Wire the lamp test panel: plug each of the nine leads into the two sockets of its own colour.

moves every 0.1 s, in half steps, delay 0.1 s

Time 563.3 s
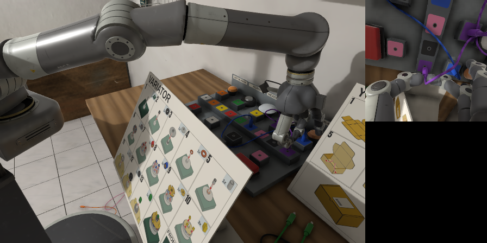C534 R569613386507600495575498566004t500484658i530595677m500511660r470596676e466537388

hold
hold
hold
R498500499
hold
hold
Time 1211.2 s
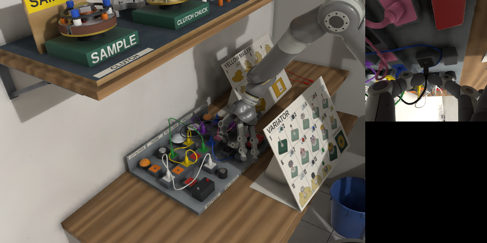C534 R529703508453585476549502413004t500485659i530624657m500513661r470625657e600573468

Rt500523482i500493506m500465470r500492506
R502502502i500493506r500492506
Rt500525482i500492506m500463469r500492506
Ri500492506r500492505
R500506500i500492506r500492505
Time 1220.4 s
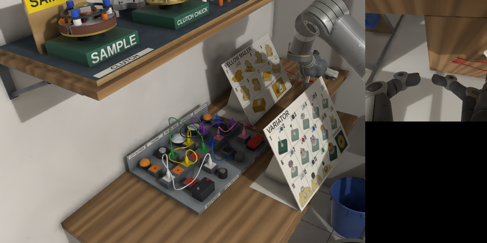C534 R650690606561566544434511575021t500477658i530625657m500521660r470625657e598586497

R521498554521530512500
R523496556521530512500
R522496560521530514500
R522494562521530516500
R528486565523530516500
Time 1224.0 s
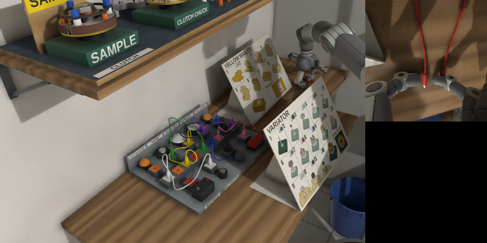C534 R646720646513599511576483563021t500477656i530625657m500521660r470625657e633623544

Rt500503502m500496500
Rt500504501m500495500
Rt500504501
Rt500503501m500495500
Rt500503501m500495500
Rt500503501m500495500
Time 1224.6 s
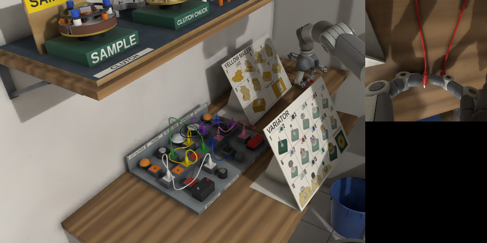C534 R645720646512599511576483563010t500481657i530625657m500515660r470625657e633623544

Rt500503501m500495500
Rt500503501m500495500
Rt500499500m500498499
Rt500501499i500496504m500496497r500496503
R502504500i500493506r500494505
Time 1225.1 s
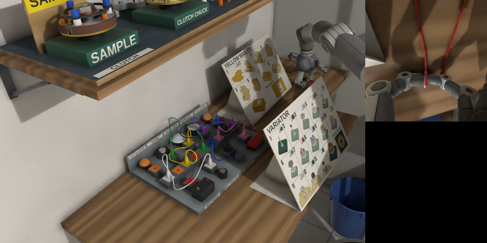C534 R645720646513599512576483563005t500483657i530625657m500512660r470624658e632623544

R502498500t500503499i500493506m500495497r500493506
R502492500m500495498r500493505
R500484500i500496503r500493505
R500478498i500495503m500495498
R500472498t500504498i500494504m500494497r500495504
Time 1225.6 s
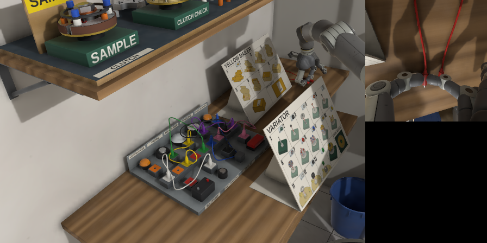C534 R646717646513598511576483563004t500483657i530616664m500511660r470614665e632622543

R500472500i500493505m500493497r500494504
R498482500t500505498i500493505m500492496r500493504
Ri500492505r500494503
Rt500506497m500491495r500494503
Rt500507497i500495503m500490495r500495503
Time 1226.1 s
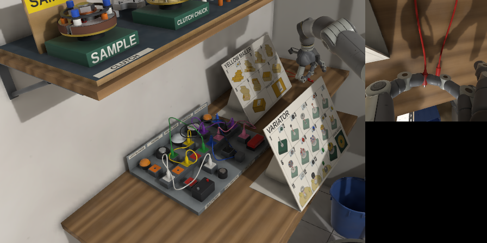C534 R646714646513598511576483563004t500484658i530605671m500511660r470605671e632620543

R502500496500502500500t500507496i500494503m500489494r500495503
R512504483500516500500t500508496i500493503m500488494r500494503
R521506468500532500500i500494503r500494503
R525508452500544500500i500495502
R526508442500550500500
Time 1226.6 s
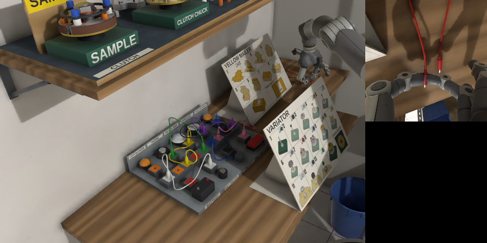C534 R650715640515598508588483545003t500484658i530598675m500511661r470597675e629616540

R514508435500552500500i500497501m500488493r500498501
R502506434498552500500
R490504435498552500500
R484502436498552500500
R478500436498550498500e452492471
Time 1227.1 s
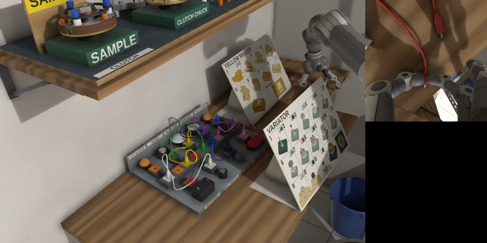C534 R650717621517599500599483497003t500484658i530595676m500511661r470596676e620608533

R474502437498548498500e453492469
R470502439498538500500e459486468
R469500441498528500500
R467502441498520500500
R463504440498514500500
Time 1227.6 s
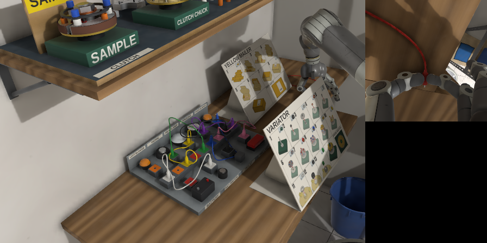C534 R643717606516599494592483466003t500484658i530595676m500511661r470596676e610605525

R463502442500514500500
R463502444500514500500
R461502444498512500500
R461502444498512500500
R461504444498510500500
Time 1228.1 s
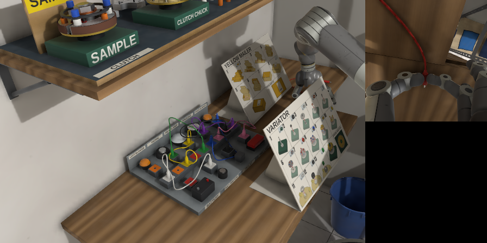C534 R633718590515599492587483454003t500484658i530595676m500511661r470596676e601599514

R461504444498508500500
R461506446500506500500
R463506450500506500500
R470504459498504500500
R477504470498502500500
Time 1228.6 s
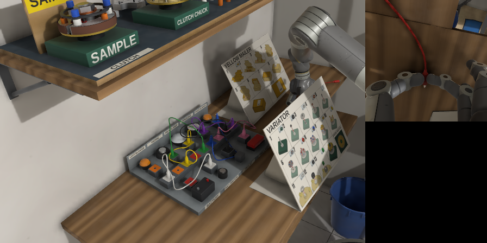C534 R622719575515599491583483448003t500484658i530595676m500511661r470596676e594595502

R487502485
R496500496
hold
hold
Rt500504498m500494497
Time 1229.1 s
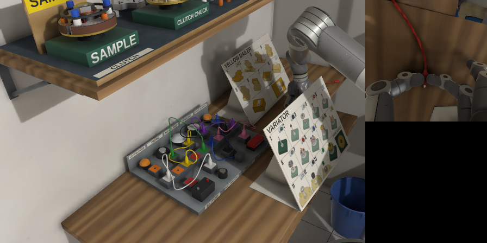C534 R620720572515598491583483447003t500484658i530595676m500511661r470596676e592595499

Rt500499500m500499500
Rt500498500m500501500
Rt500497500m500503500
Rt500496500m500505500
Rt500492500i500509496m500510500r500508496
Rt500495500i500516492r500516491
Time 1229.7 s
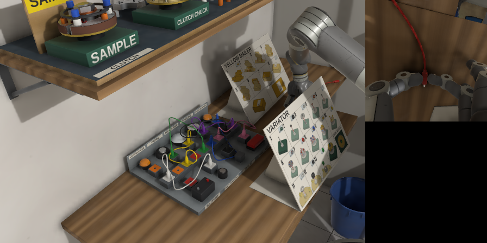C534 R620720572515598491583483447010t500481658i530595676m500514661r470596676e593595499

Ri500522488r500517490
Ri500519488r500516490
Ri500514489r500513491
Ri500508493r500510492
Ri500505496r500508494
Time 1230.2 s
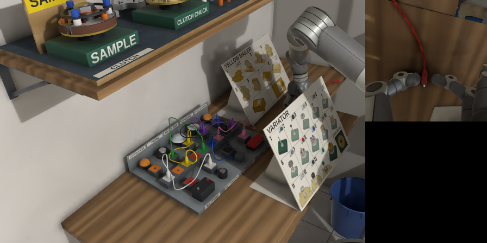C534 R620720572515598491583483447021t500476658i530620661m500521661r470618662e593595499

hold
hold
R504482504502500498500
R507462513506498497500i500501499
R514444525508494497500
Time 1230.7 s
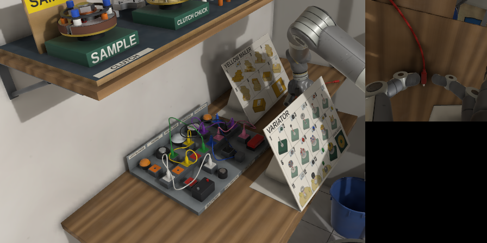C534 R621717573516598492583483447022t500476658i530624657m500521661r470625657e593594498

R522436540510490497500
R529440553514486497500
R534446562516482498500
R536452562514480499500
R536456562514482499500
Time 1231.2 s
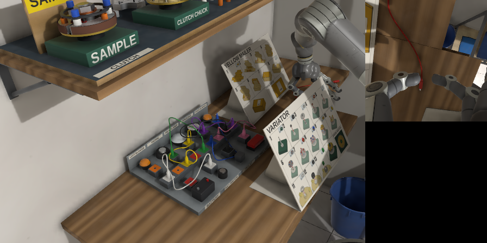C534 R628701586518598506589487457022t500476658i530625657m500521661r470624657e597587496

R529466551512486499500
R519474536510488499500
R510486519
hold
hold
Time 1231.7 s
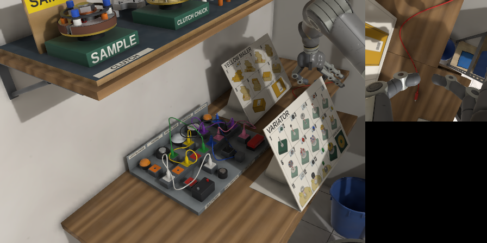C534 R634694597517597516593490465022t500476658i530625657m500521661r470624657e603583499

hold
hold
R494514518498480502500
R488528537496462502500
R488532545494458503500
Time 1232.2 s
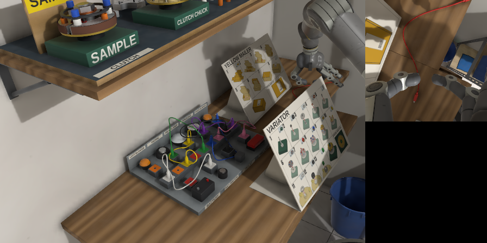C534 R632697601514598517597490479022t500476658i530625657m500521661r470625657e606584503

R486532543494458503500
R488530541496458504500
R488532541495456506500
R488532541495456506500
R488532541494458503500
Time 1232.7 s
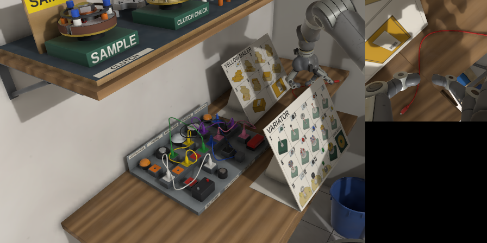C534 R628706613504599514597493522022t500476658i530625657m500521661r470624657e614589517

R486532543494458503500
R488530541496460504500
R494518524498476504500
R497504506
hold
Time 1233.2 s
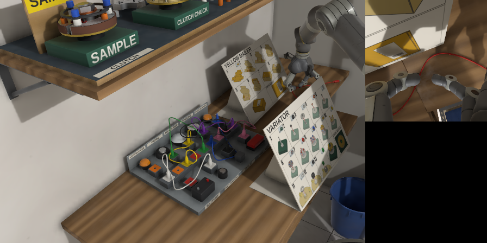C534 R625712620498599510588497547022t500476658i530625657m500521661r470624657e620596526

hold
R498518502502500500500
R494534503
R491540505
R493536505
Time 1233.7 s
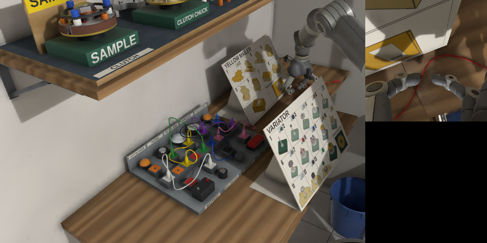C534 R624718621498599511588496547022t500476658i530625657m500521661r470624657e619600528

R496526502
R496514502
R498508502
hold
Rt500499501m500501500
R500508500
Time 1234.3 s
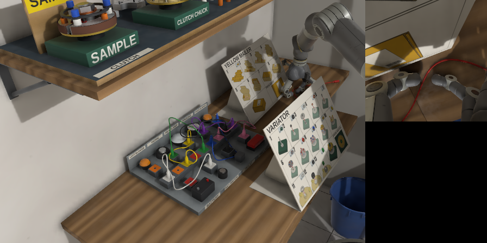C534 R623721622498599511588496547021t500477657i530625657m500521660r470624657e619602529

Rt500503501m500496500
Rt500504501
hold
Rt500503501m500496500
Rt500502501m500496500
Rt500502501m500496500
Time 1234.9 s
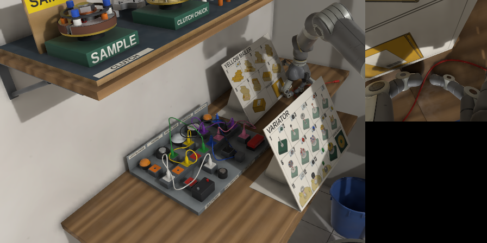C534 R623721622498599511588497547012t500481657i530625657m500516659r470624657e619602529

Rt500503501m500496500
Rm500496501
Rt500503501m500496501
Rt500503501m500496501
Rt500503501m500495500
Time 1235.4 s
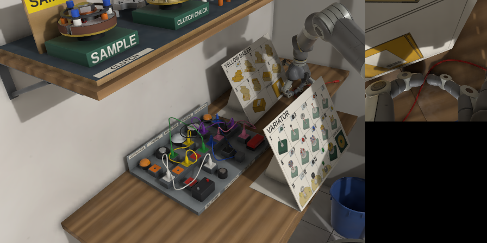C534 R623721622498599511588497547003t500484657i530625657m500511660r470624657e619602529

Rt500503501
Rt500503501m500495500
Rt500503501
Rt500504501m500495501
Rt500499500m500499499
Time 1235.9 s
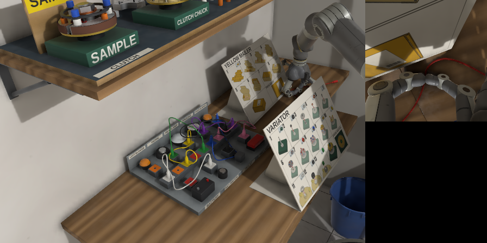C534 R623721622498599511588496547000t500487658i530625657m500507660r470624657e619602529

Rt500502499i500498502m500496498r500499501
Rt500504498i500493506m500493496r500495504
Rt500505498m500491496r500493506
R500502498i500492506r500492506
R500496498i500492506r500492506
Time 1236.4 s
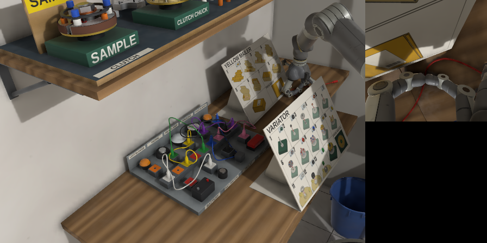C534 R623721622498599511588496547000t500487658i530618663m500506660r470619662e619602529

R500488498i500492506r500492506
R500480500i500492505r500492506
R500472500i500492505r500492505
R500472500i500492505r500492505
R500482500t500504498i500492505m500494496r500492505
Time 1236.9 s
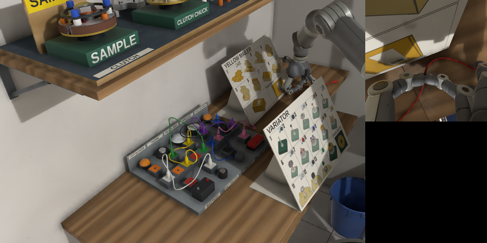C534 R623715621498599511588496547000t500487658i530606671m500506661r470607670e619599527

Rt500503499i500495503m500496498r500494503
Ri500499500r500498501
Ri500503498m500496497r500501499
Ri500504497r500504498
R502498498m500495496
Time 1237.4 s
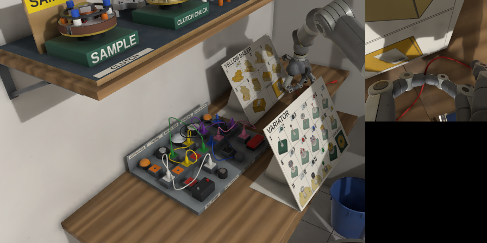C534 R623715622498599511588496547000t500487658i530604672m500506661r470603672e619598527

R507490489504498500500t500504498i500499500m500494496r500500499
R512480477510494503500i500497502r500497501
R515472465512492503500i500496503r500496502
R516468459514490503500i500495503m500493496r500495503
R512468457514482505500i500495502r500495503
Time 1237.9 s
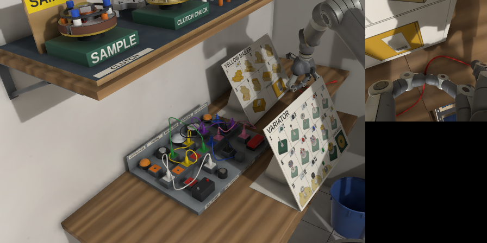C534 R626710616496598518586494551000t500487658i530602673m500506661r470602673e621590522

R510470455514474505500m500492495r500495502
R510470455514470505500t500505497i500497501m500491495r500496502
R507470452513468507500t500506497i500498501m500490494
R505472452513466507500t500507496i500498501m500489493
R504474454513468507500m500488492
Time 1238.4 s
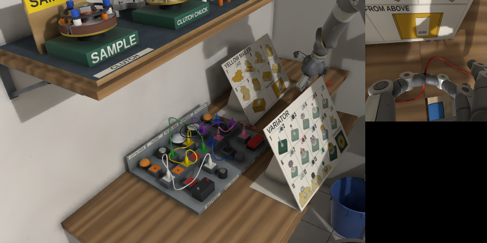C534 R628701604483594530569490571000t500487658i530596675m500506661r470596676e635572510

R502476460511472507500t500508496m500487492r500499500
R501480468510476505500
R502490482
R501498494
Rt500507496i500499501m500488493
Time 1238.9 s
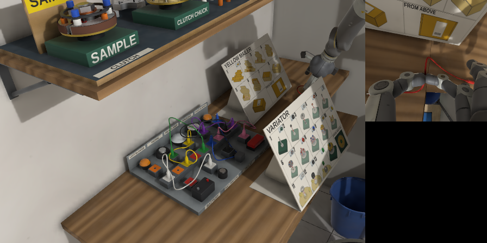C534 R629696595473590533554486583000t500488658i530595676m500506661r470595676e649564502

Rt500504497m500492495r500499501
R502498500t500504498m500493496r500501500
R500494500500498500500i500501499
R500486500i500502499r500502499e502486500
R500474500r500502499e502472502
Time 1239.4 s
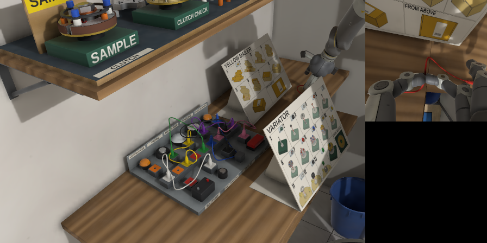C534 R629695595473590533554486583000t500488659i530595676m500506661r470595676e649564502

R500466500i500502499e502462502
R500458500e500458500
R500450500e499454494
R500448500e499456492
R500458500e498460498
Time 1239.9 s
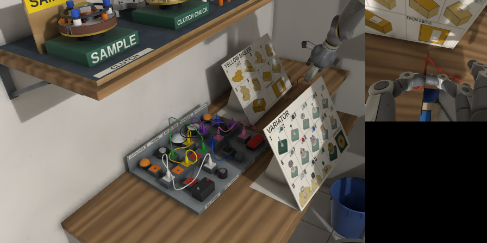C534 R629682595473590533554486583000t500488659i530597675m500506661r470597675e649551501

R500462500e500460502
R500462500e500458502
R500456500e500458498
R500458498e500460498
R500462500e500460500
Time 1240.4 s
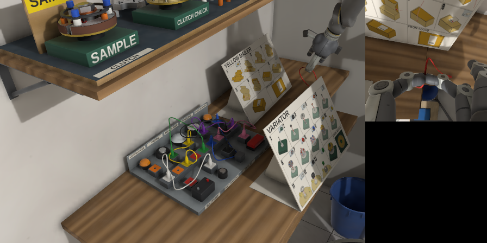C534 R629671595473590533554486583000t500488659i530597675m500506661r470597675e649540501

R500462500e500460502
R500458500e500458500
R500458500e500458500
R500460500e500460500
R500462500e500460500
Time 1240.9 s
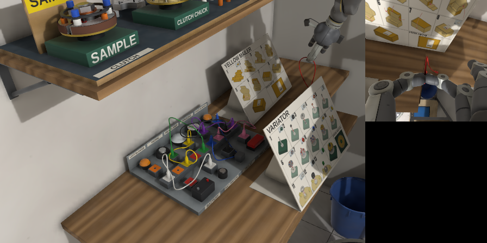C534 R629661595473590533554486583000t500488659i530597675m500506661r470597675e649531501

R500458500e500458498
R500458500e500458498
R500460500e500460500
R500462500e500460500
R500462500e500460500
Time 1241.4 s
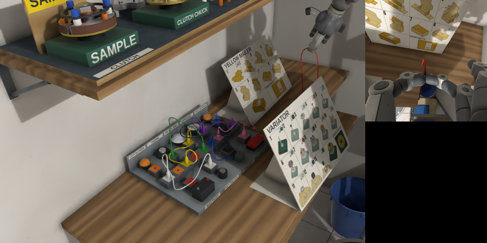C534 R629649596473590533554486583000t500488659i530597675m500506661r470597675e649520501

R500468500e500462504
R500476498e501468508
R500486500e502480504
R500496500
hold
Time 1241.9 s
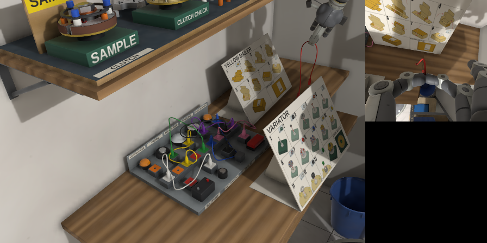C534 R629643596473590533554486583000t500488659i530597675m500506661r470597675e649511503

hold
hold
hold
hold
hold
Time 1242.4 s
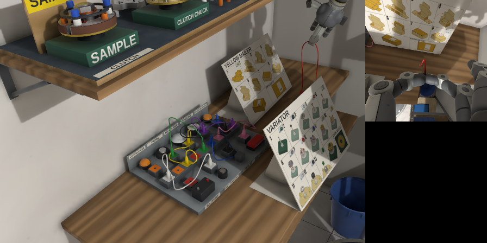C534 R629643595473590533554486583000t500488659i530597675m500506661r470597675e650511503

hold
hold
hold
hold
hold
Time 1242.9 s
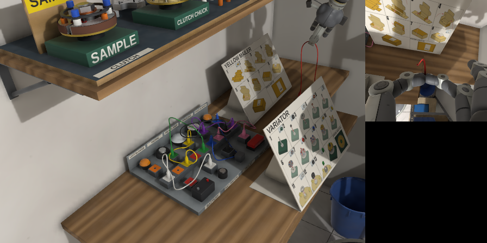C534 R629643595473590533554486583000t500488659i530597675m500506661r470597675e650511503

hold
hold
hold
hold
hold
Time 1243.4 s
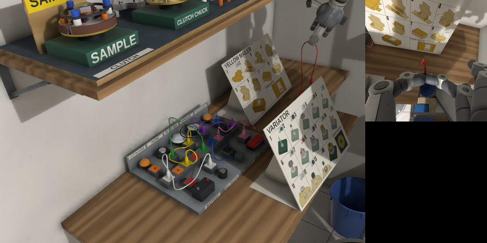C534 R629643595473590533554486583000t500488659i530597675m500506661r470597675e650511503

hold
hold
hold
hold
hold
